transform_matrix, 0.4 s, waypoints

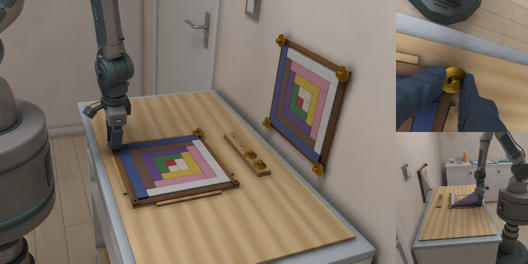R 349 18 846, 0 26 -97, 1 97 26, 22. Base. Camera 172 -997 1446, 35 80 -49, 93 -37 6
matrix: -1.000 0.006 -0.001 0.349 0.006 0.966 0.260 0.018 0.003 0.260 -0.966 0.846; gripper: 0.022
base: 0.000 0.000 0.000

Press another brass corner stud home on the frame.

matrix: -1.000 0.007 0.000 0.355 0.007 0.965 0.262 0.016 0.002 0.262 -0.965 0.877
